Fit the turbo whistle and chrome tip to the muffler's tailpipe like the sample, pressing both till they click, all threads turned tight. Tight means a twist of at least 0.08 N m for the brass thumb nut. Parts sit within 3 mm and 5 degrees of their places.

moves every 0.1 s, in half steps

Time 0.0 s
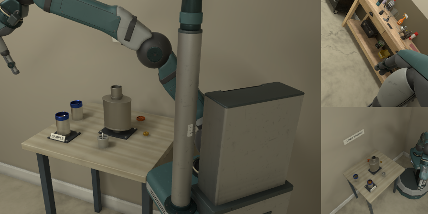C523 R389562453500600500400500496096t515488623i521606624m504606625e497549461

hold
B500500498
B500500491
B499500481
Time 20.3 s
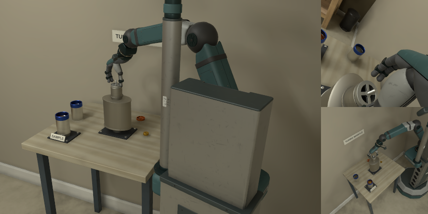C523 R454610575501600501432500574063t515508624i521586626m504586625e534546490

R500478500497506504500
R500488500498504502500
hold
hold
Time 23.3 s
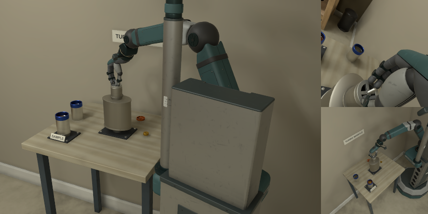C523 R455611575499600501434499575025t515527624i521567625m504567625e534545490

R500516502t501472500i500528499m500525500
R500502502t501467499i500532498m500527499
R500480502t501477499i500518499m499530500
R500454500t500497499i500501500m500509499
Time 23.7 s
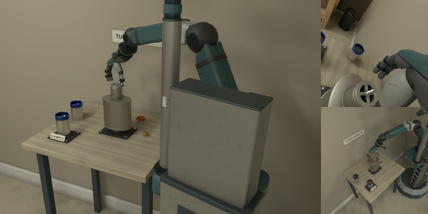C523 R455609575500600500434500575084t516497623i521596624m504597624e534546490

R502444498t499505501i500494502m500497501
R500452500t499506501
R500466500m500495501
R500482500t500502500
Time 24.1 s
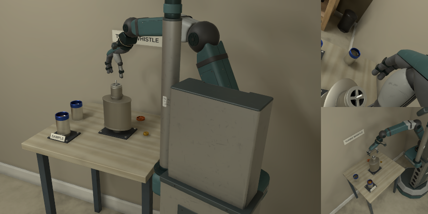C523 R455600575500600500434500575072t515503624i521590626m504591625e535545490

Rm500499500
hold
hold
R500516500t500496500i500504499m500504500
R500532500
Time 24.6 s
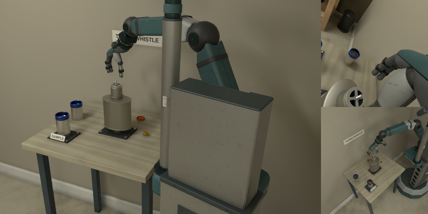C523 R455601575500600500434500575072t515504624i521591626m504591625e535545490

R500550502m500503500
R500556502i500501500
R500550502
R500534500
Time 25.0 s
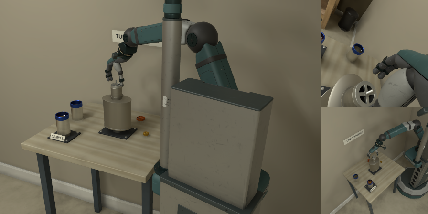C523 R455611576500600500434500575079t515500624i521594625m504594625e534546491

R500518500
hold
hold
hold
Rt500505500i500494500m500495500
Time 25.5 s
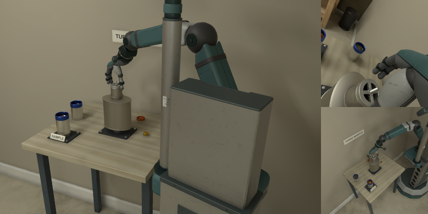C523 R455614576500600500434500575079t515500624i521594625m504594625e534546491

hold
Rt500505500i500494500m500495500
Rt500505500i500494500m500495500
Rt500505500i500494500m500495500
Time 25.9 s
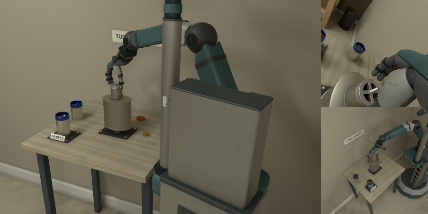C523 R455614576500600500434500575067t515506624i521587625m504588625e534546491

Rt500505500i500495500m500495500
Rt500504500i500495500m500495500
Rt500504500i500495500m500495500
Rt500504500i500495500m500495500
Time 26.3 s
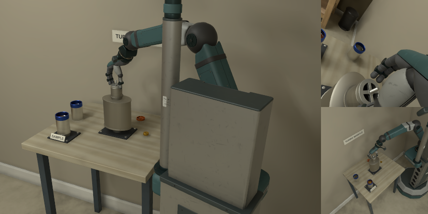C523 R455614576500600500434500575055t515511624i521580625m504582625e534546491

Rt500504500i500495500m500495500
Rt500504500i500495500m500495500
Rt500504500i500495500m500495500
Rt500499500i500495500m500495500
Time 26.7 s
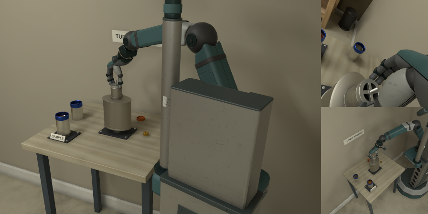C523 R455614576500600500434500575046t515514624i521574625m504576625e534546491

Ri501500500m500495500
Rt500502500i500499500m500499500
Rt501513499i500494499m500498499
Rt501522496i499487497m500494498
Rt502527494i499483496m500491497
hold
Rt502527494i499482496m500489497
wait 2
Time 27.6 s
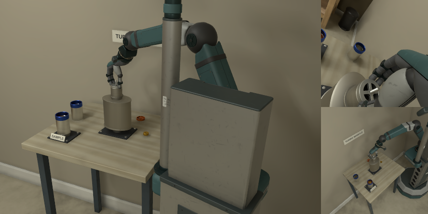C523 R454614576500600500434500575041t515516624i521572625m504573625e534546491

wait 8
R502496500
R502492500
hold
hold
R502496500t501521496i500487497m501493498
R502498500t500507499i500496499m500497499
Rt500499500i500501500m500501500
Rt500497500i499503500m500503500
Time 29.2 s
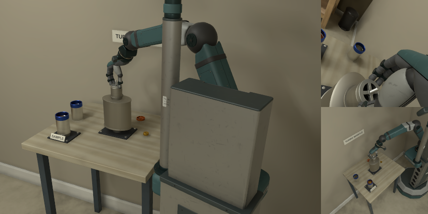C523 R454613576500600500434500575043t515515624i521573626m504574625e534546491

R502498500t500495500i500505500m500505500
Rt500486499i500519499m500517499
Rt500488500i500517500m500514500
R500498500t500494500i500511500
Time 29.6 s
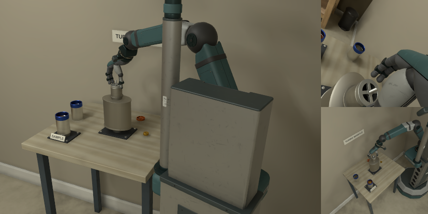C523 R455613576500600500434500575069t515503624i521588625m504587625e534546491

R500484500i500502500
R502468500t500502500i500499500
R509450508500502500500
R516446521500504500500
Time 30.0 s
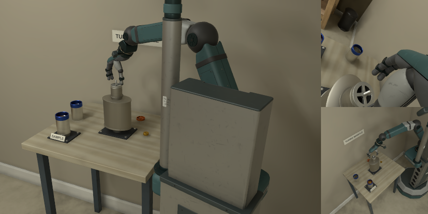C523 R455607576500600500434500575071t515503624i521590626m504590625e535545490

R532478545500510500500
R547520564500514500500
R550550570502514500500
R549566566502512500500
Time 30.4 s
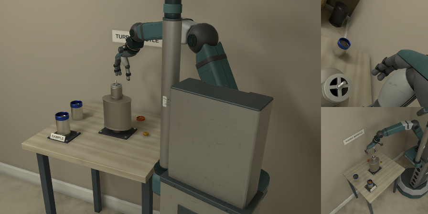C523 R463608588500600500441500581071t515503624i521590626m504590625e535547495

R544574557502512500500
R541580552502512500500
R538584548502510500500
R534588545502508500500
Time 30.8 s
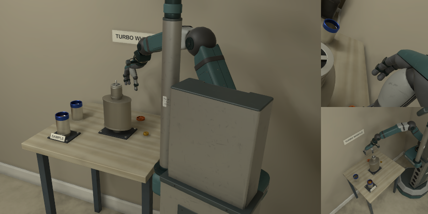C523 R471625599499600501447499585071t515503624i521590626m504590625e535552503

R533592541500508500500
R529592538500508500500
R526594533502506500500
R523594527502504500500
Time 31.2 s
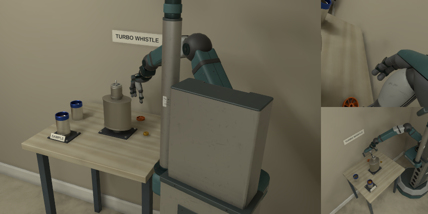C523 R477644607499600501452499588071t515503624i521590626m504590625e534558511

R517586519502504500500
R512572514
R507552507500502500500
R504534503
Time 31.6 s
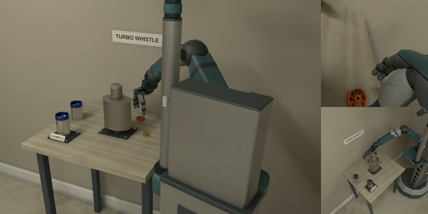C523 R480660610499600501454499589071t515503624i521590626m504590625e532565517

R502516500
hold
hold
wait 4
R498498500
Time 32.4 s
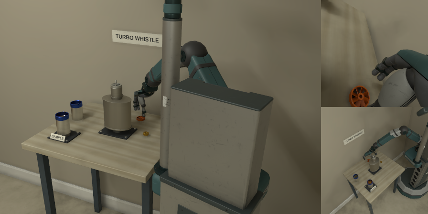C523 R480662610499600501454498589071t515503624i521590626m504590625e532566518

hold
hold
hold
R500514498t500505500i500496500m500495500
R500526498
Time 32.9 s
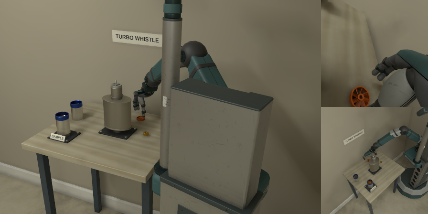C523 R480663610499600501454498589070t515504624i521589626m504589625e532566518

R500534498t500505500i500496500m500495500
R500530498t500505500i500496500m500495500
R500524498t500504500i500496500m500495500
R500518500t500504500i500495500m500495500
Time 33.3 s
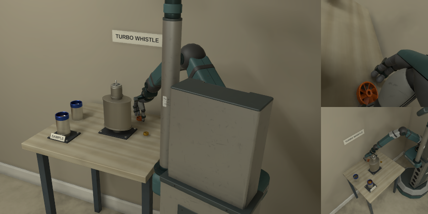C523 R480669610499600501454498589057t515510624i521584626m504582625e531568520

Rt500504500i500495500m500495500
Rt500504500i500495500m500495500
Rt500504500i500495500m500495500
Rt500505500i500495500m500495500
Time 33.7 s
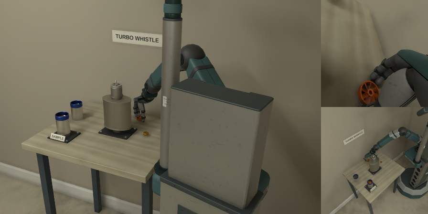C523 R480670610499600501454499589051t515511624i521578626m504576625e530569520

Ri500495500m500495500
Rt500505500i500494500m500495500
Rt500501500i500494500m500495500
Ri500494500m500495500
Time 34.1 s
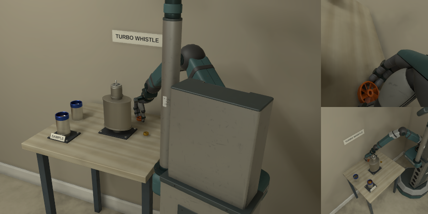C523 R480670610499600501454499589043t515513624i521571626m504570625e530569520

Ri500494500m500495500
Ri500494500m500494500
R500502500i500494500m500499500
R502488498i500496500
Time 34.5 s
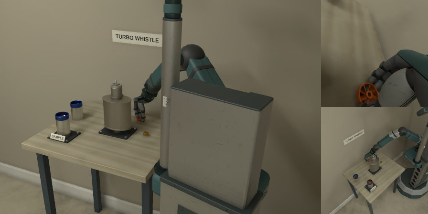C523 R479670610499600501454498589039t515511624i521566626m504566626e530569520

R500470498t501508500i500497499m500498499
R498440498t501514499i500494498m500496499
R497420495500498500500
R494404491t501511499
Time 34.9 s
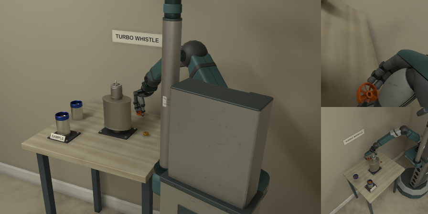C523 R479659609499600502454498589037t515513625i521565626m504566626e532564516

R489396484500498500500m501496498
R484394479500496500500
R482396476500494500500t500511499
R479398472498494500500
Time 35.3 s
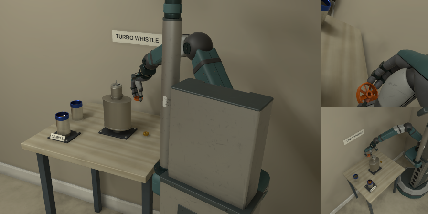C523 R476637605499600502451498587037t515513625i521565626m504566625e535556508

R474400467498494500500t500512499i499493498
R469402462500492500500
R465408457500492500500
R461412450498490500500t501513499
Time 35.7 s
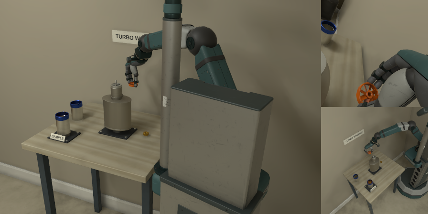C523 R470617598499600502447498585037t515513625i521565626m504566625e536550501

R457418445498488500500
R451426438498486500500i500492498
R448440431498486500500m500495499
R451466434498486500500t501514498
